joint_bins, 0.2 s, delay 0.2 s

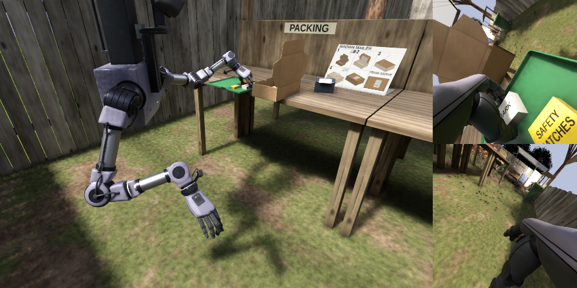R joints -21 26 129 -8 -81 58, 360 -410 649, 7 0 -100, 74 -68 5, 96, tips 15 -12 123, 26 105 124, 5 106 125, -16 106 122, -40 102 103. L joints 47 58 61 75 -83 -78, 561 671 875, 39 22 -89, -65 76 -9, 48, tips 15 -14 125, 23 -77 125, 5 -77 125, -11 -40 66, -27 -37 59. Torso joints 232. Base. Camera 447 -1046 1332, -6 88 -48, 100 6 -3

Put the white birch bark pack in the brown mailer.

128 128 128 128 128 128 255 128 128 128 128 128 128 128 128 128 128 128 128 128 128 128 128 128 128 128 128 128 84 128 120 127 128 131 128 128 131 127 128 128 126 128 128 126 128 128 128 128
